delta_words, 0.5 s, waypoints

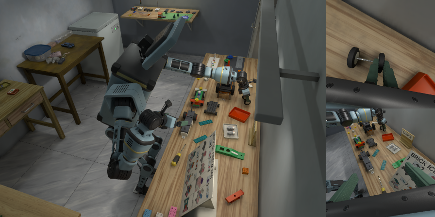R 30 775 841, 55 56 61, 78 -9 -62, 110. L 585 1077 1354, 36 93 -3, -6 0 -100, 12. Base. Camera 1127, -3 64 77, 100 4 0

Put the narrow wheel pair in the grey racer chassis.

R up 1 away 1 tipaway 0 L left 30 up 80 near 30 cw 8 close 5 B500499500
